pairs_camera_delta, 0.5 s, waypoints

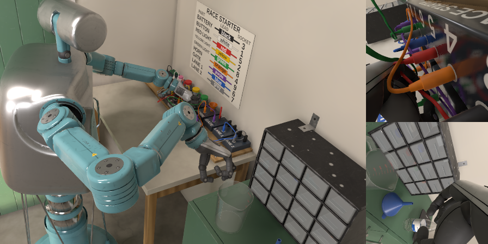R 98 171 987, 6 99 11, 95 -10 29, 12, tips 17 28 107, 17 66 108, 7 43 74. L 77 -113 1784, 72 19 66, -51 -51 70, 1, tips 17 -35 106, 18 -56 109, 7 -45 62. Base. Camera 994, 9 -81 -58

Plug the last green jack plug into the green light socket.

R: position x=+0 y=+0 z=+0 thumb thumb_x=+0 thumb_y=+0 thumb_z=+0 index index_x=+0 index_y=+1 index_z=+0 middle middle_x=+0 middle_y=+0 middle_z=+0 | L: position x=-4 y=+16 z=+9 rotation rx=-0.2 ry=+0.9 rz=+0.8 grip=-1 thumb thumb_x=+3 thumb_y=-15 thumb_z=-8 index index_x=+4 index_y=+16 index_z=-11 middle middle_x=+0 middle_y=+0 middle_z=+0 | base forward=+0 left=+0 turn_left=+0.0
